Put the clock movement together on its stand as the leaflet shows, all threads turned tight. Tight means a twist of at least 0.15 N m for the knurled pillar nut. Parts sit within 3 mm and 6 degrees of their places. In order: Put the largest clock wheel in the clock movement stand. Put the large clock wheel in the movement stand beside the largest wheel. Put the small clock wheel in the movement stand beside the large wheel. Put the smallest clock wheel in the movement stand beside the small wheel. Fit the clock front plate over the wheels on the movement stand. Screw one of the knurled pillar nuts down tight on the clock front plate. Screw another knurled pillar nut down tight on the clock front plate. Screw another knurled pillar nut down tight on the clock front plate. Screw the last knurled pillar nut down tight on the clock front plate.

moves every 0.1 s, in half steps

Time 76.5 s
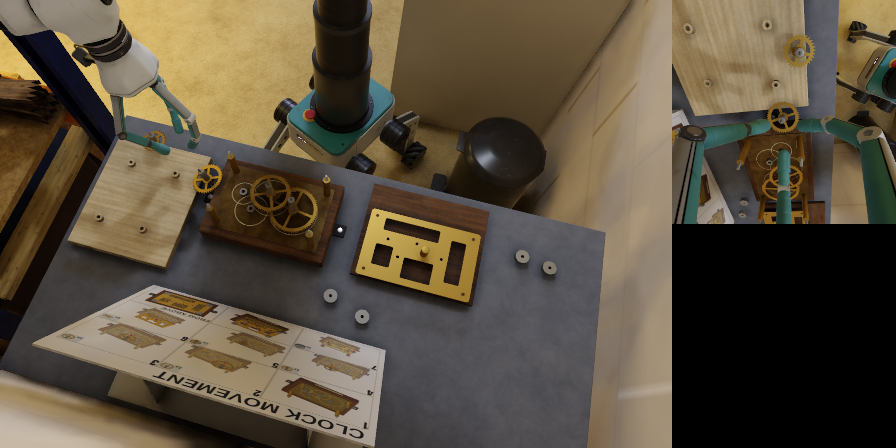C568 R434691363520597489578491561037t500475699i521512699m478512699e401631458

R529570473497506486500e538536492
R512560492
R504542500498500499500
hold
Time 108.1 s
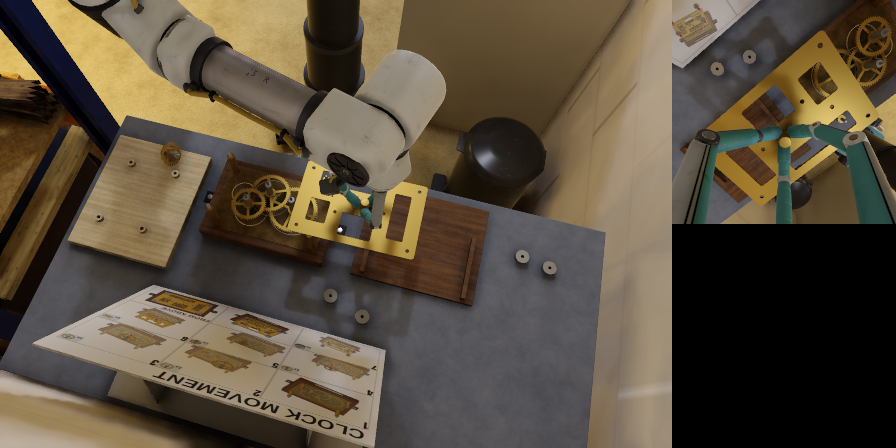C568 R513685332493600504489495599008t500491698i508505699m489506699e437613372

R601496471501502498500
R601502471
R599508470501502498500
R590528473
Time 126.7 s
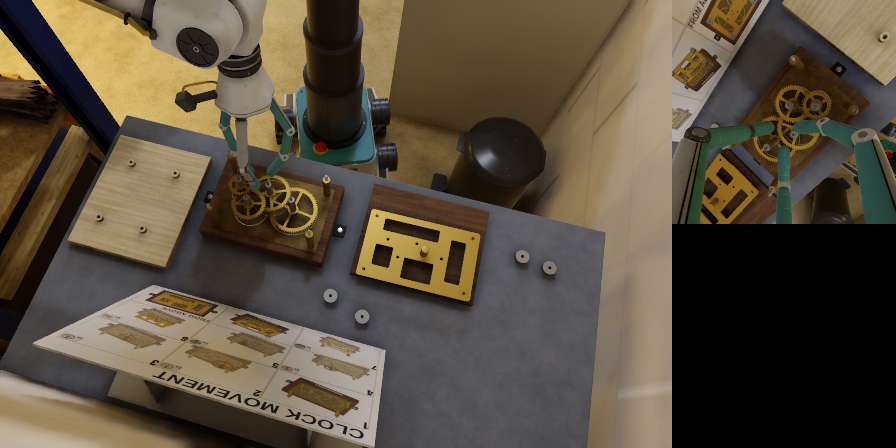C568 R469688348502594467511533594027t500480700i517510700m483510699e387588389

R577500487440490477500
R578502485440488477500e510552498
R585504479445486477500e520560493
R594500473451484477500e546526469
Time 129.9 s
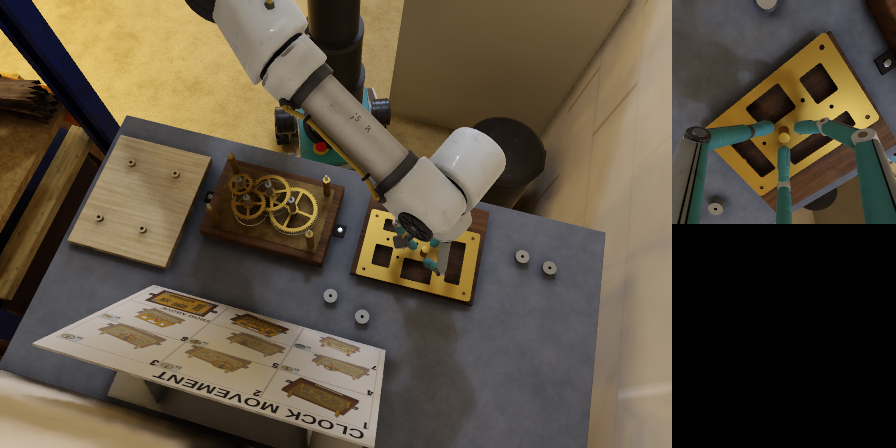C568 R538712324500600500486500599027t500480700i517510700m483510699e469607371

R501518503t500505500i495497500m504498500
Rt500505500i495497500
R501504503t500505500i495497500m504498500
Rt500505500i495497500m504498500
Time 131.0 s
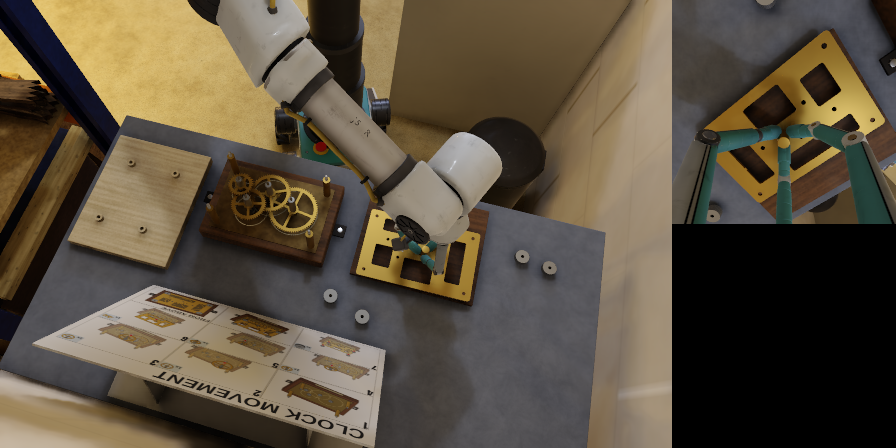C568 R538715324500600500486500599008t500490699i508505699m489506699e470609372

R501492503
R501482503t500515494m520488491
R501462503
R502438501
R501416503
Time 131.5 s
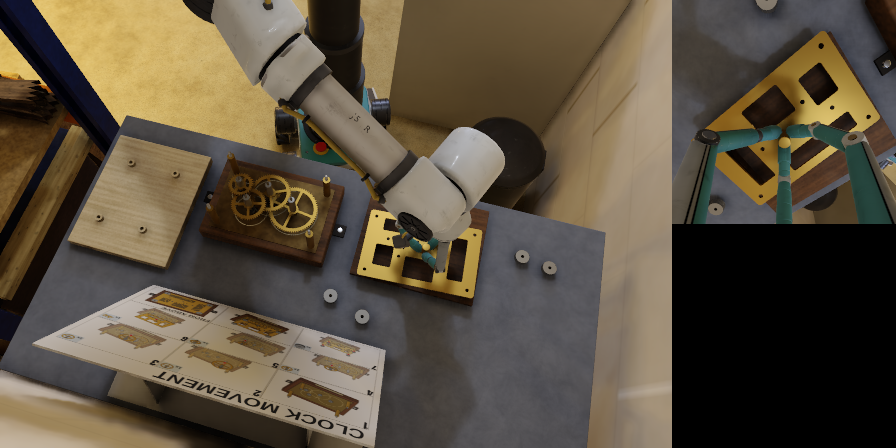C568 R538710324500600500486500599008t500490699i508505699m489506699e468606371

R503398503
R495392507
R481394509
R457412519
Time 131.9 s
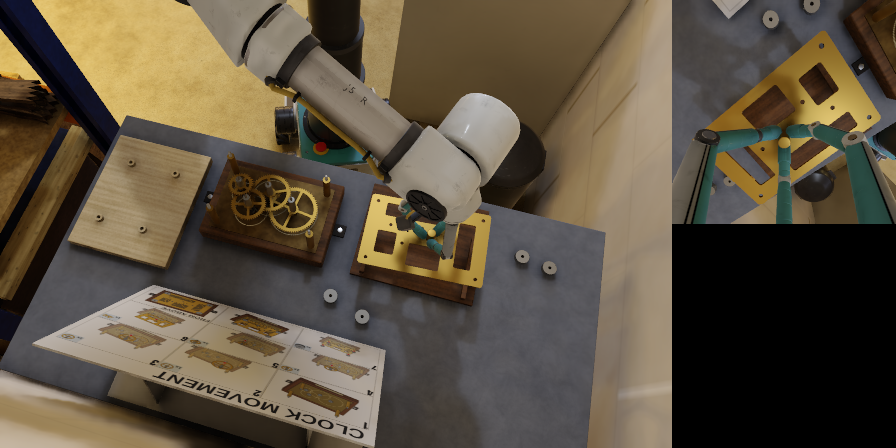C568 R538696324500600499486501599008t500490699i508505699m489506699e463595368

R433434526501500503500
R412460532500502504500
R403478535e406470497
R400488536502502505500e408474502
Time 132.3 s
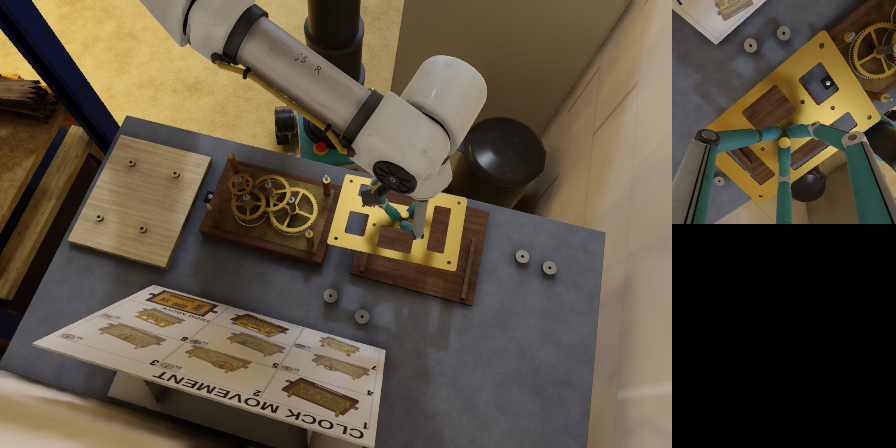C568 R526686328499600499487501599008t500490699i508505699m489507699e447588366

R400492536502500505500e413476505
R401494538501500507500i479490491m520487491
R401496538501502507500
R402496537501502507500
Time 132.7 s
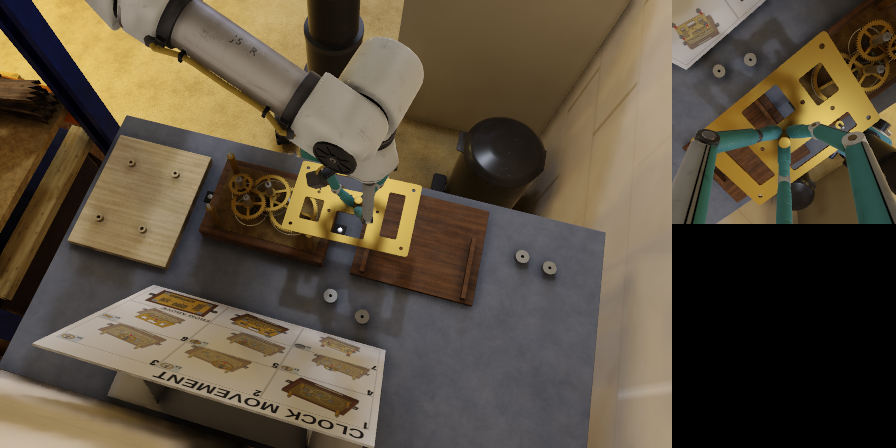C568 R506685334496600499487500599008t500490698i508505699m489506699e431583368

R403496535501502507500
R405496534
R412498534502500505500
R419498531
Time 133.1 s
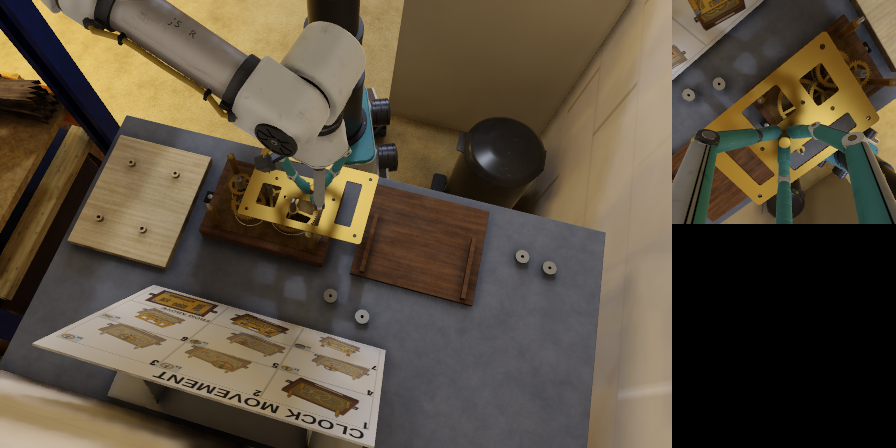C568 R491685339493600500488500599008t500490698i508505699m489506699e417581372

R430500527500500504500
R440504524
R449508522
R460510518
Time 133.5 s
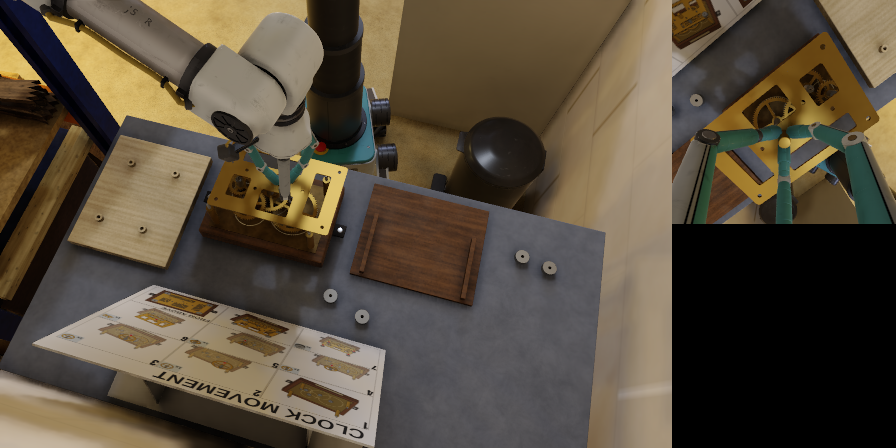C568 R477687343491600500488499599008t500490698i508505699m489506699e407581376

R471512512
R483512508t500514495i480489490
R491510505501500503500
R498504504
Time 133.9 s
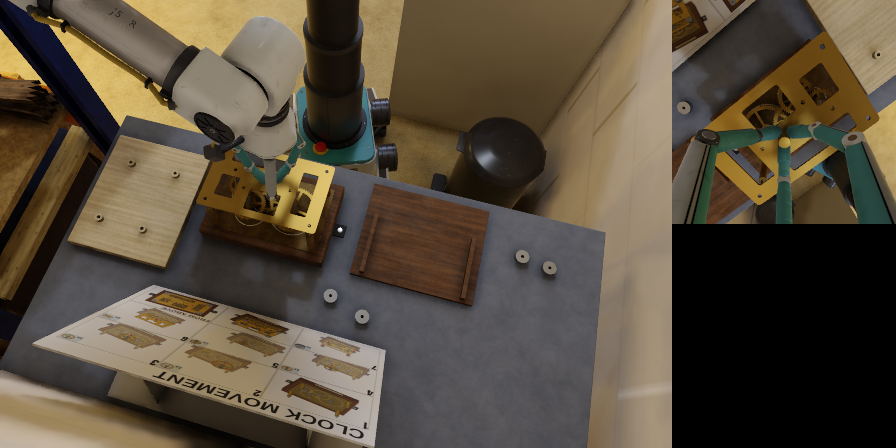C568 R473689345491600500488499599008t500490699i508505699m489506699e404582377

R501500503
hold
hold
hold
R501498503501500498500
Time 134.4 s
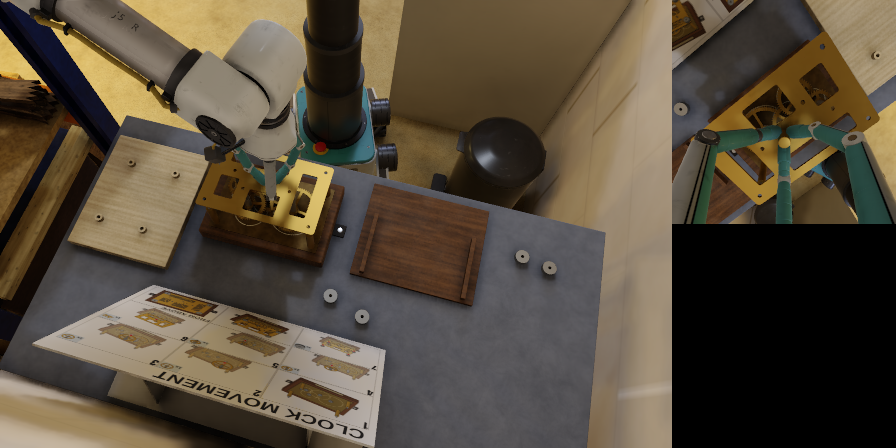C568 R472690345490600500488499599008t500490699i508505699m489506699e405582377

R501500503502500496500
R499504502504502495500
R499504502505502493500
R499506502505502493500
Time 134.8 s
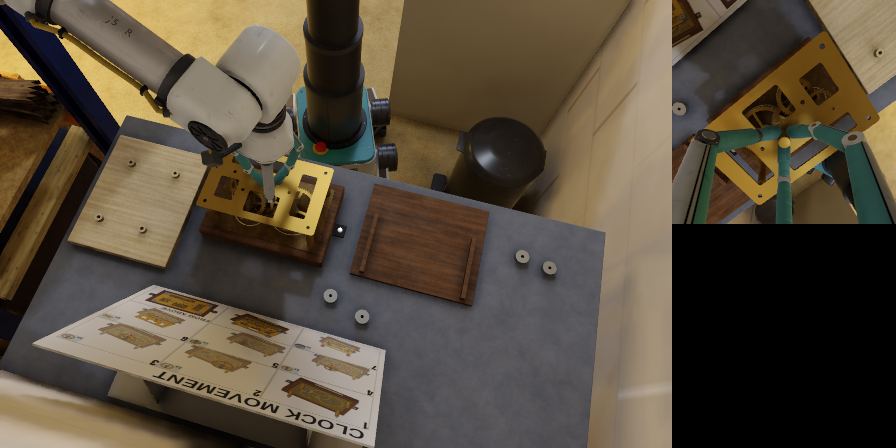C568 R472691345493600502489497599008t500490699i508505699m489506699e403584378

hold
R502500501502500496500
hold
hold
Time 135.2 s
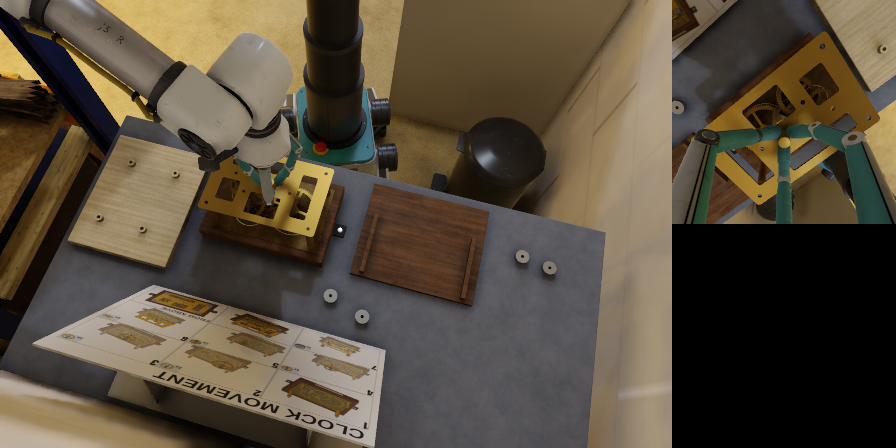C568 R472692345496600504489496599008t500490699i508505699m489506699e402585378

hold
R503498503501500503500
R502502505
R503506503
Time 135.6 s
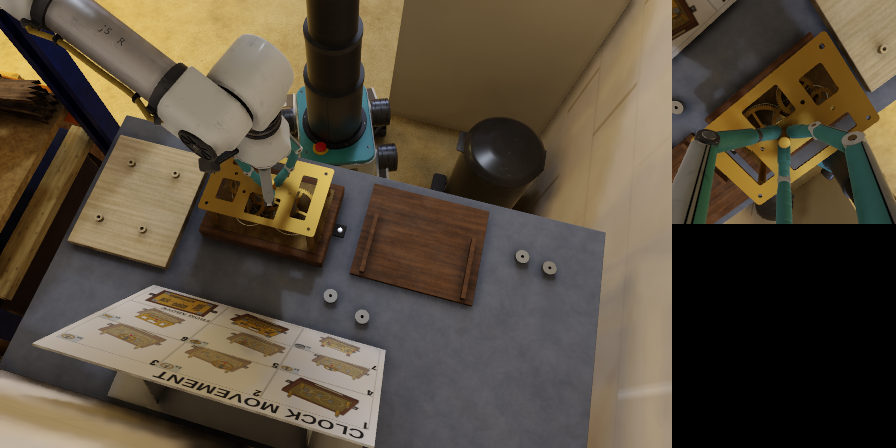C568 R472693345495600504489495599008t500490699i508505699m489506699e403585378

R501506503
R501508503m521487490
R501508503
R503508503
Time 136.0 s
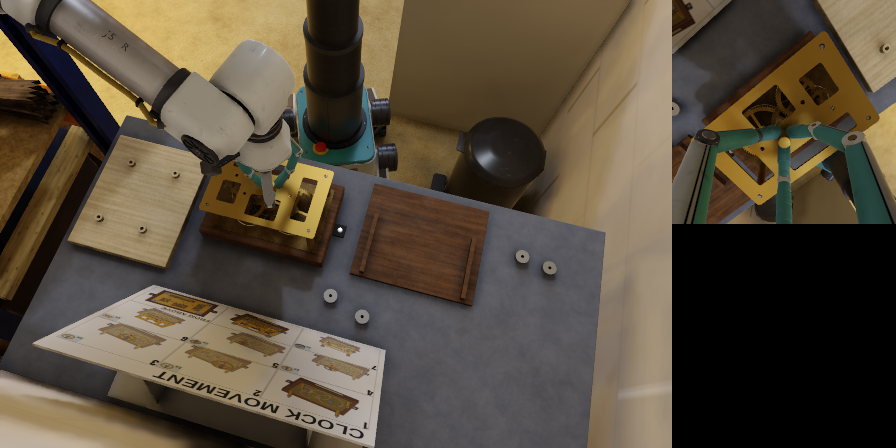C568 R472695345495600505489495599008t500490699i508505699m489506699e403586378

R503508503
R503506503
R501506503
hold
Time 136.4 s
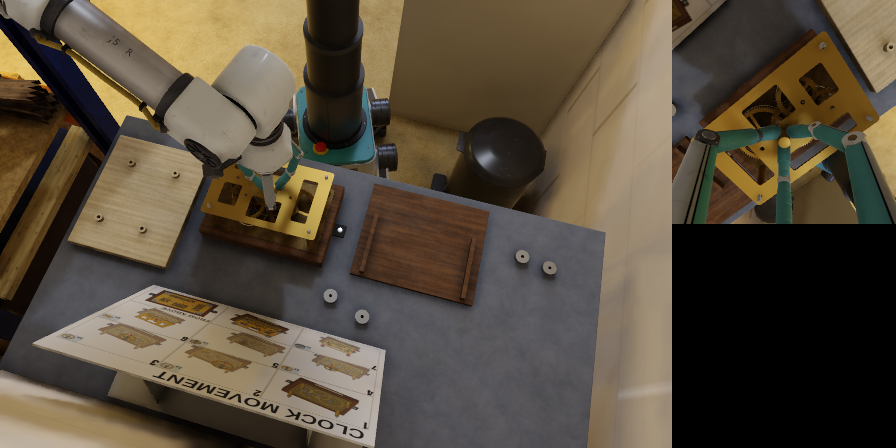C568 R472697345495600505489495599008t500490699i508505699m489506699e403587378

R501500503
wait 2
Rt499513496i479489490
R503500503t500510497i484492493m516490493
Rt500503499i495497498m506497498
Rt500499500i501500500m499500500
Rt500499500i501501500m499501500
Rt500498500i501501500m498501500
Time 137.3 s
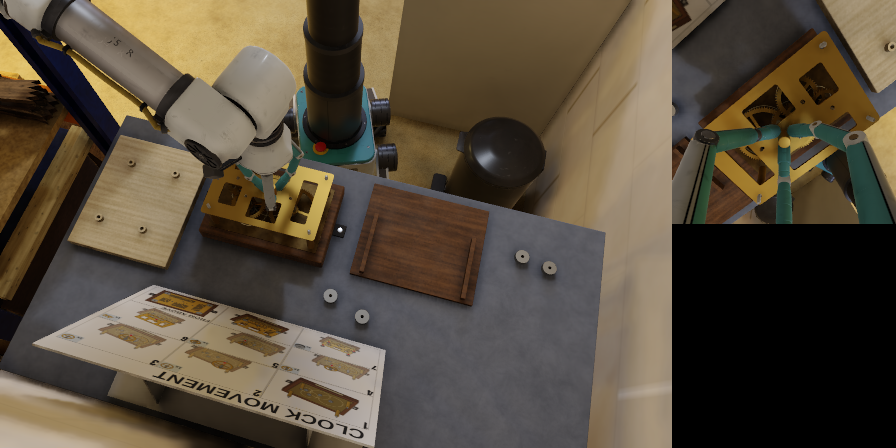C568 R472697345495600504489495599011t500489699i510506700m489507699e403588378

R501500503t500498500i501501500m498501500
Rt500494500i506504499m495503500
Rt500492501i506503500m494503501
Rt500491501m493504501
Rt500493501
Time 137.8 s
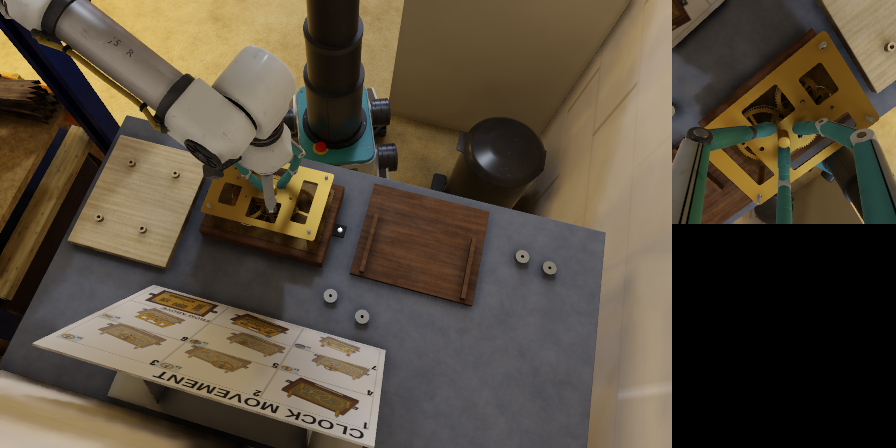C568 R472697345495600505489495599024t500481699i516509700m484509699e403588378

R502498501t500499500m495503501
R503492503t500502500m495502501
R503482503t500503500
R503466503
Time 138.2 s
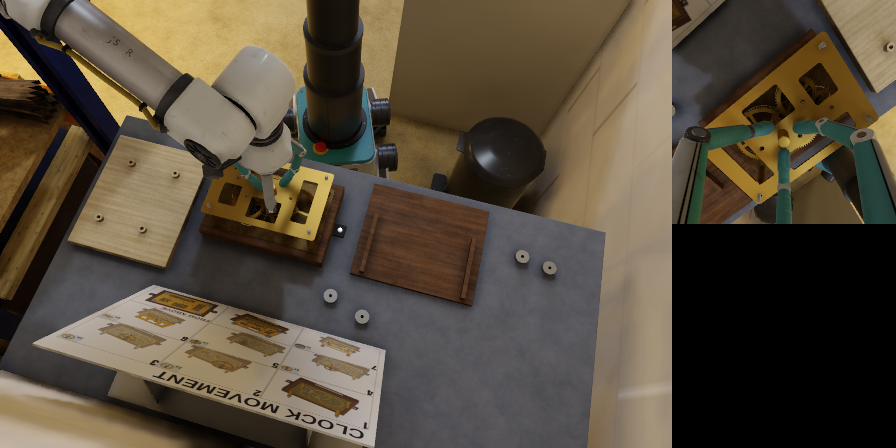C568 R472697345495600505489495599028t500480700i516509700m480512700e403587378

R502454501m503498500
R502450501m504498500
R501456503m504498500
R501466503
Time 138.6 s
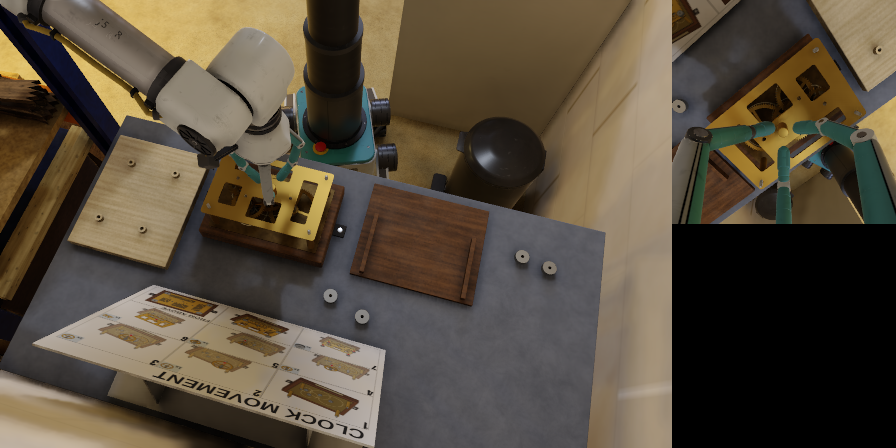C568 R472689345495600504489495599025t500481700i516509700m483510700e402584378

R501476503
hold
hold
hold
hold
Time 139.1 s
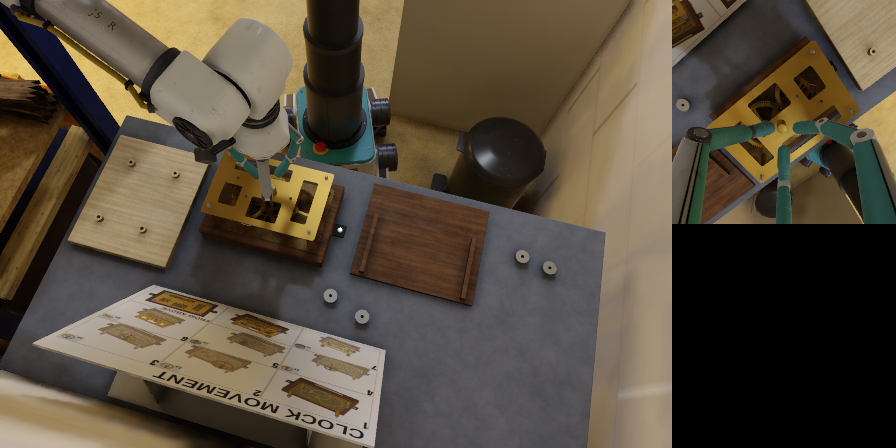C568 R472687345495600505489495599025t500481700i516509700m483509700e401583379

B500499506
B499497516
R504498502 B499494527
B499492538
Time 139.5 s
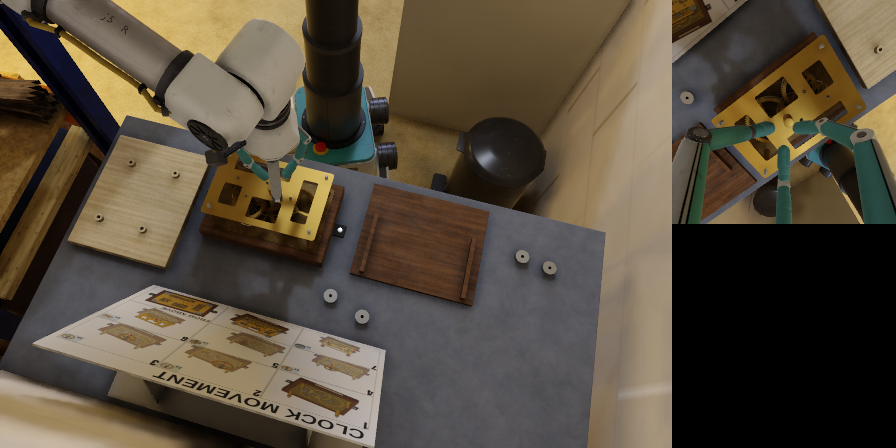C568 R475687345495600504486495599025t500481700i516509700m483509700e404583375

B499491549
B498489558
B498487566
B498486572
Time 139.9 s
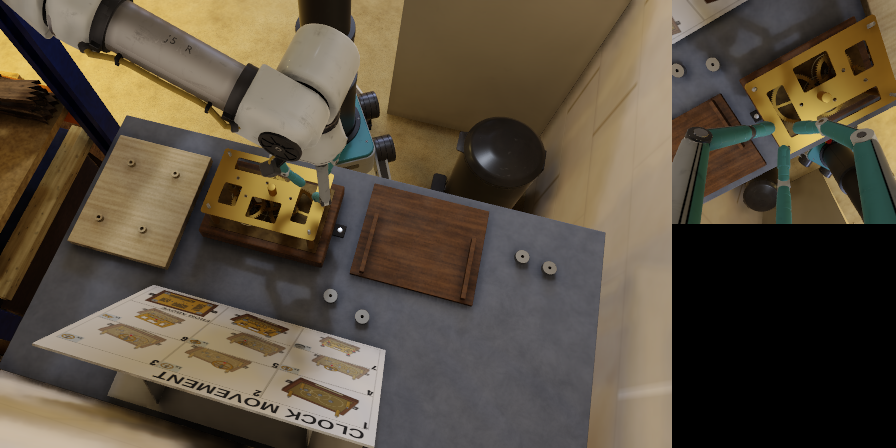C568 R490687343494600504471495596025t500481700i516509700m483509700e416583361

B499485577
B499484580
B498484582
B498485582
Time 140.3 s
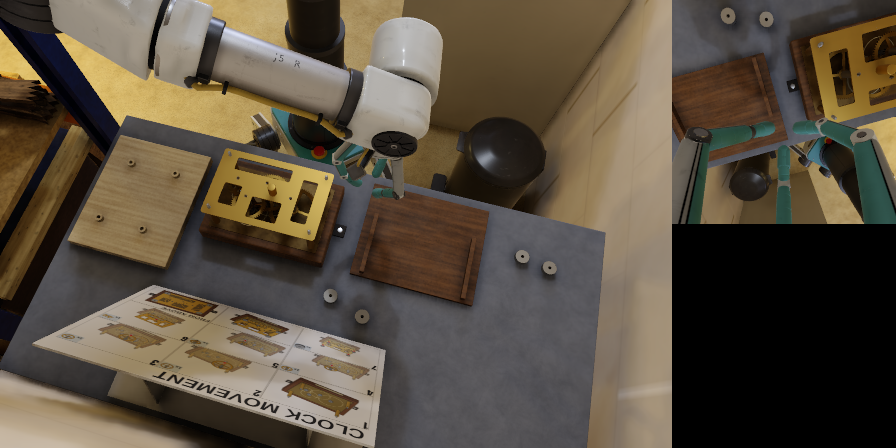C568 R516687344493600502448495585025t500481700i516509700m483509700e438583345

B498485580
B498485576
B498486571
B499488564
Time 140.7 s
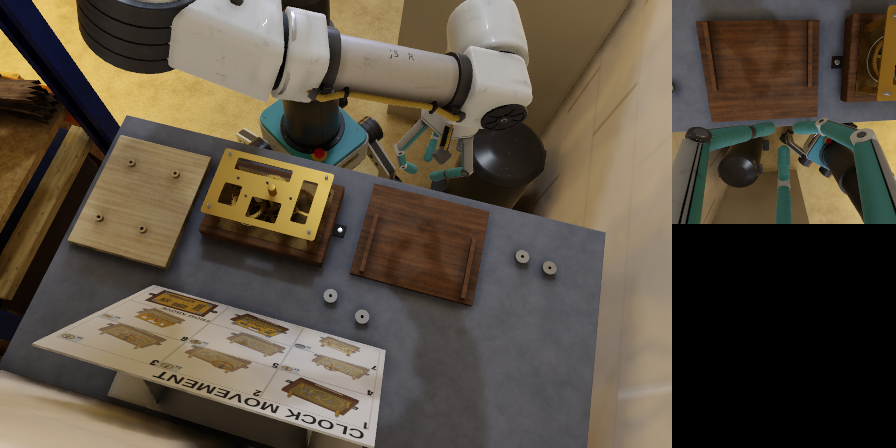C568 R538687352493600500430495572025t500481700i516509700m483509700e461583335

B499489556
B499491547
B499493537
B499495526
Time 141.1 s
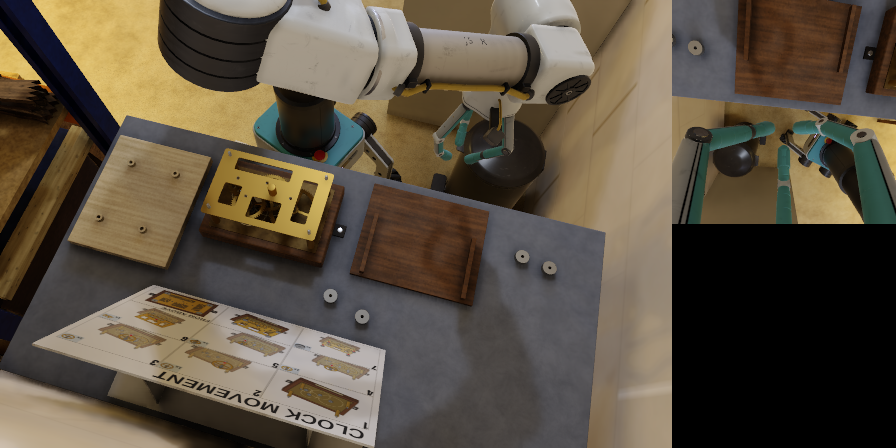C568 R551687359493600499421495561025t500481700i516509700m483509700e478583331

B499497514
B501504504
B505516499
B510532499
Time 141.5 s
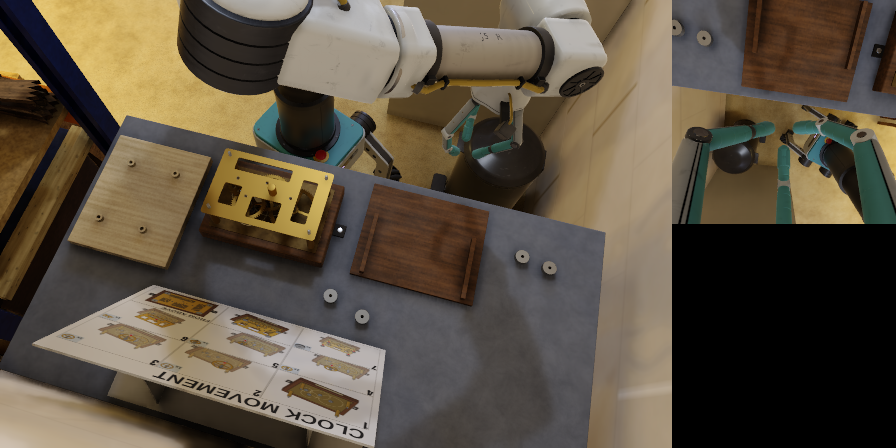C568 R554687360493600500420495559025t500481700i516509700m483509700e483583332

B514543499
B515547500
B512540500
B508525500
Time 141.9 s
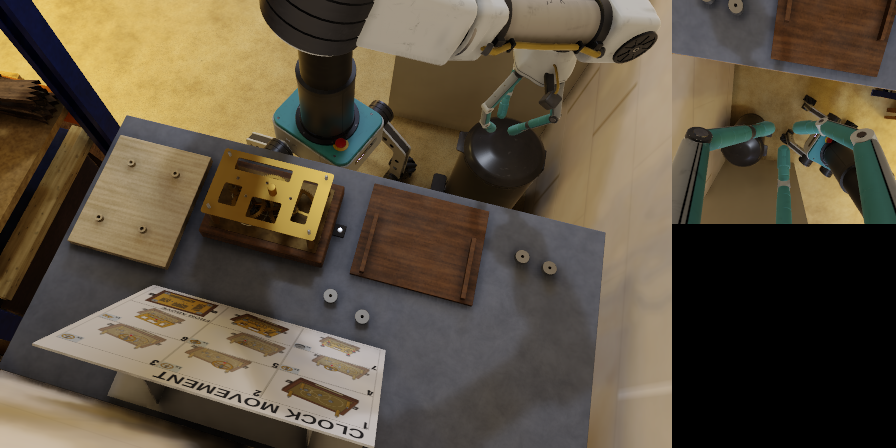C568 R572686374492600499419495559025t500481700i516509700m483509700e499583344

hold
hold
hold
hold
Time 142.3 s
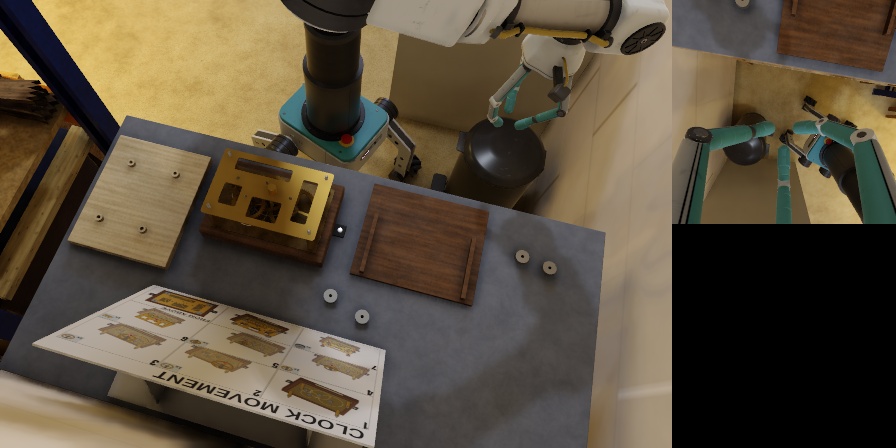C568 R572686373493600499420495559025t500481700i516509700m483509700e497583343

hold
hold
R509496499495500496500t500498500i502501500m499501500 B500500500
R510496482492498488500t500495500i505503500m496503500
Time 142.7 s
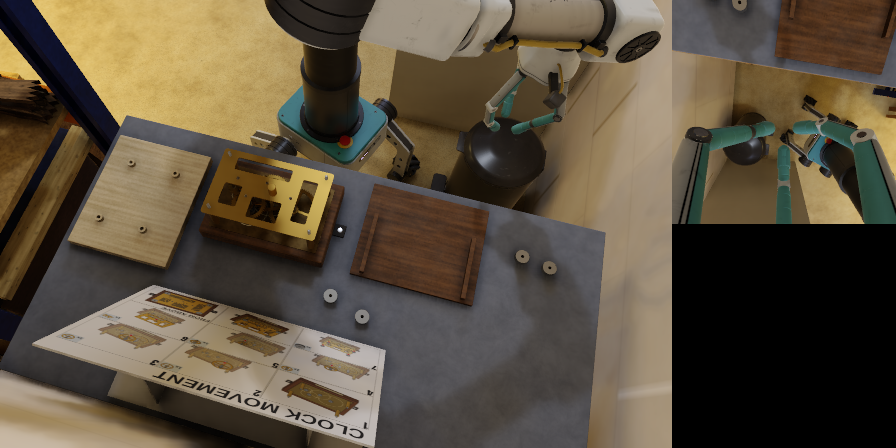C568 R572687372494600499420495559025t500481700i516510700m483509700e499583344

R505498458483496473500
R500502450472494458500
R501502452464492448500
R501502457457490443500
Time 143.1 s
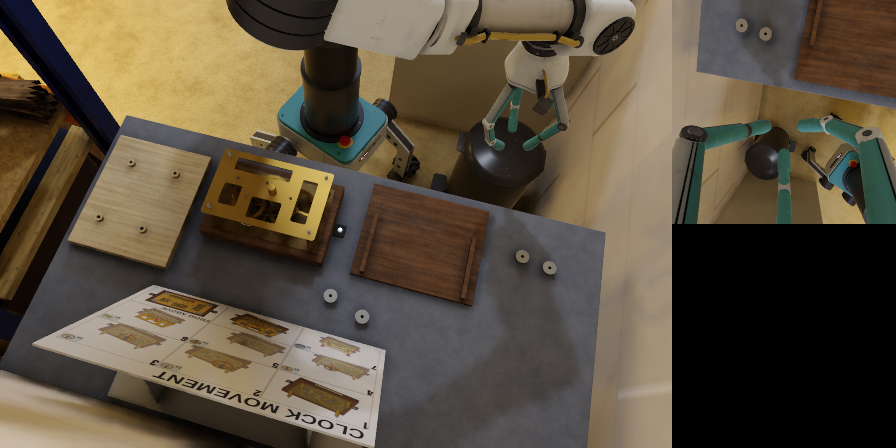C568 R574687363514598486420520556035t500476700i521512700m479512700e488581341

R503502458454488444500
R506502455451486447500
R516502437452482460500e458520495
R523502416457478479500e479506498
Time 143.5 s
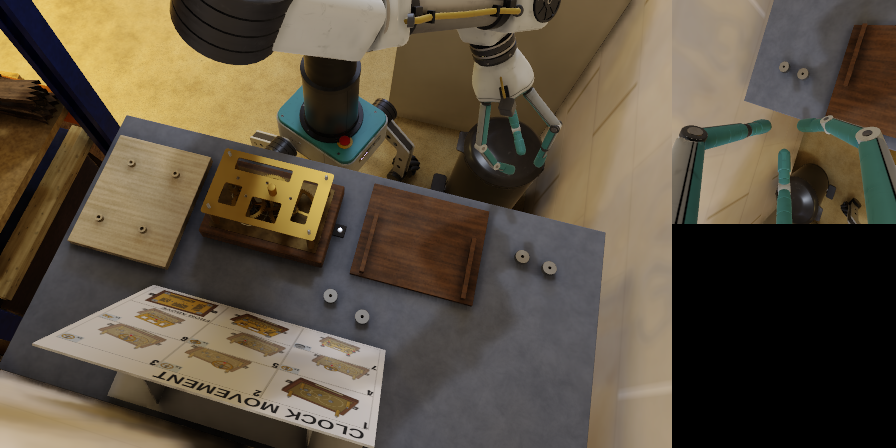C568 R576687353545582464428557539035t500476700i521512700m479512700e477584339

R530500404478478510500
R531500402500480535500
R532494414522484551500e537476505
R531496426535488556500e553496507
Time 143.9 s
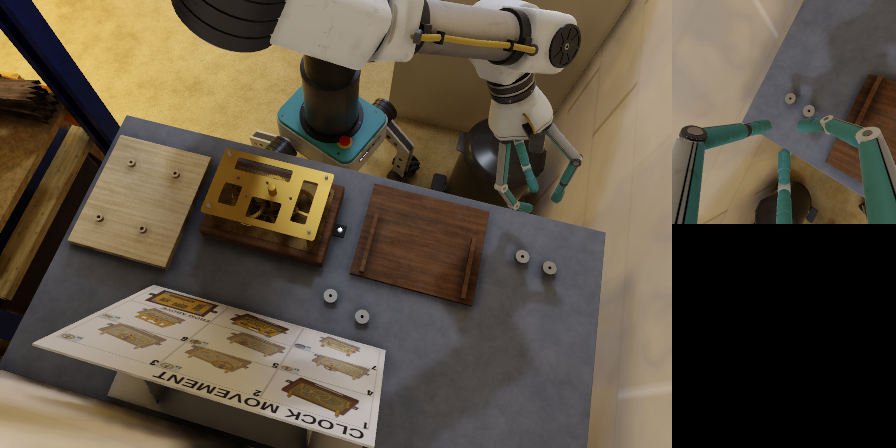C568 R581688336538585464417548527035t500476700i521512700m479512700e481579340

R529500436545490558500e571526511
R529510441547490553500
R526536448544490545500
R521564457536492533500
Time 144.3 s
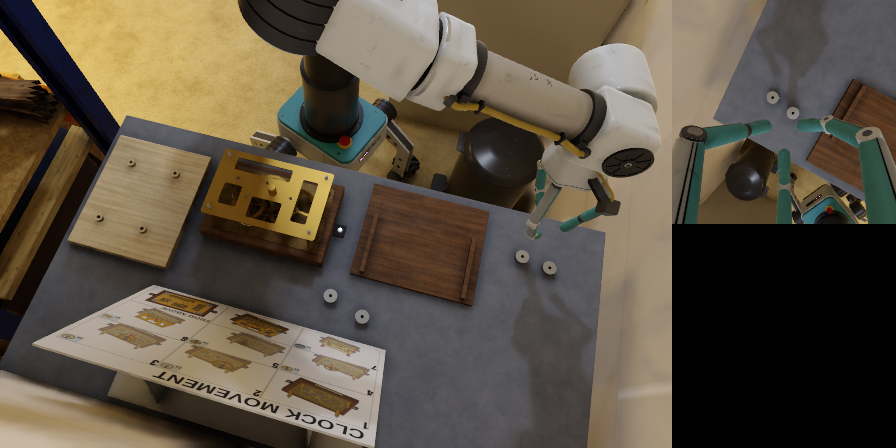C568 R584691327509599490405511529035t500476700i521512700m479512700e495585343

R511582474522496520500
R503584488
R498566499
R497544501
